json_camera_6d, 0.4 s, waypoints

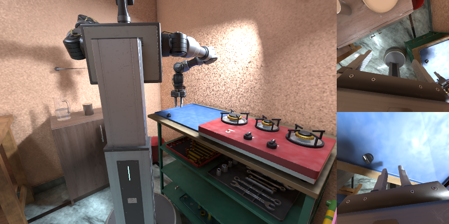R 81 -50 1226, 3 95 30, 94 7 -34, 30. L -412 -364 1342, 2 95 30, 100 -3 2, 110. Base. Camera 436, -2 -95 -30
{"right": {"position": [0.081, -0.050, 1.226], "rotation": [0.342, -0.289, 0.894, 0.939, 0.075, -0.335], "gripper": 0.030}, "left": {"position": [-0.412, -0.364, 1.342], "rotation": [-0.028, -0.299, 0.954, 0.999, -0.032, 0.019], "gripper": 0.110}, "base": [0.000, 0.000, 0.000]}

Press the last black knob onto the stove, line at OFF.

{"right": {"position": [0.006, -0.039, 1.291], "rotation": [0.221, -0.303, 0.927, 0.975, 0.040, -0.220], "gripper": 0.030}, "left": {"position": [-0.411, -0.364, 1.342], "rotation": [-0.028, -0.298, 0.954, 0.999, -0.032, 0.019], "gripper": 0.110}, "base": [0.000, 0.000, 0.000]}
